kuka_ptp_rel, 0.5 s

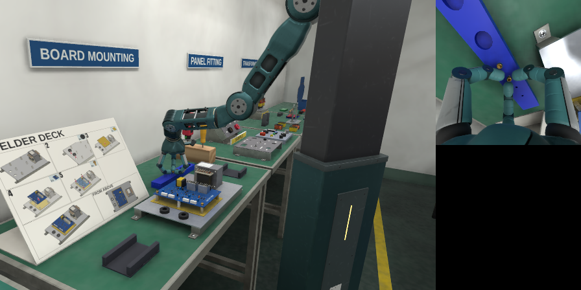R joints -42 22 57 -40 -66 -103, 453 250 821, 0 0 -100, -92 38 0, 16, tips 0 -17 136, 14 8 136, -14 8 136. Torso joints 802. Base. Camera -623 646 1270, 84 -47 -27, -47 -88 6

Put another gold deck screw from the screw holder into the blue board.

PTP_REL {A1 -0.05, A2 0.05, A3 -0.10, A4 -0.03, A5 0.00, A6 0.08}
GRIP(5.9)
SET_thumb({thumb_x 0.0, thumb_y 4.9, thumb_z 0.0})
SET_index({index_x -4.4, index_y -2.0, index_z -0.4})
SET_middle({middle_x 4.0, middle_y -1.7, middle_z -0.3})
